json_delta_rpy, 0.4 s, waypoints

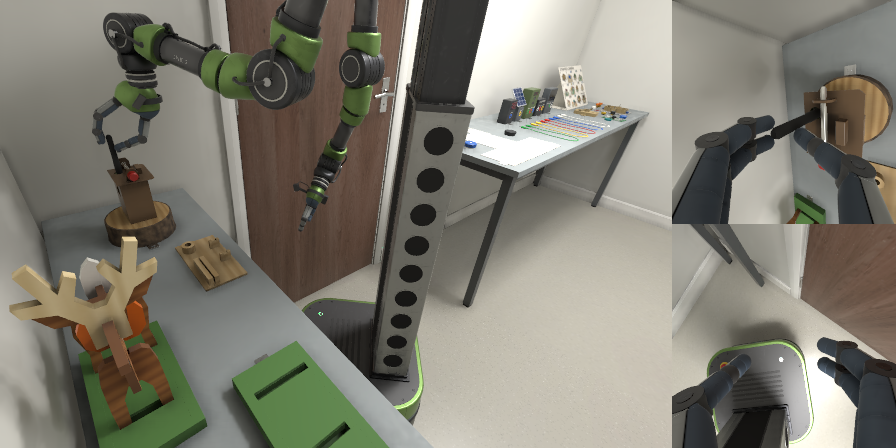R 230 -201 651, 32 5 -95, -7 -99 -7, 70, tips 0 -44 145, 12 43 146, -12 43 146. L 613 155 1040, 55 34 -76, -65 -40 -65, 20, tips 0 19 145, 12 -18 147, -12 -17 146. Base. Camera 49 871 1312, 5 -85 -52, -99 -9 5

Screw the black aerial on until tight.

{"right": {"position": {"x": 0.0, "y": 0.1, "z": 0.0}, "grip": 0.56, "thumb": {"thumb_x": 0.0, "thumb_y": -0.3, "thumb_z": 0.0}, "index": {"index_x": 0.0, "index_y": 0.3, "index_z": 0.0}, "middle": {"middle_x": 0.0, "middle_y": -0.3, "middle_z": 0.0}}, "left": {"position": {"x": 1.0, "y": -7.1, "z": -0.1}, "rotation": {"roll": -0.2, "pitch": -0.1, "yaw": 53.4}, "thumb": {"thumb_x": 0.0, "thumb_y": 0.4, "thumb_z": 0.1}, "index": {"index_x": 0.0, "index_y": -0.5, "index_z": -0.8}, "middle": {"middle_x": 0.0, "middle_y": -0.9, "middle_z": 0.2}}, "base": {"forward": 0.0, "left": -0.1, "turn_left": 0.0}}
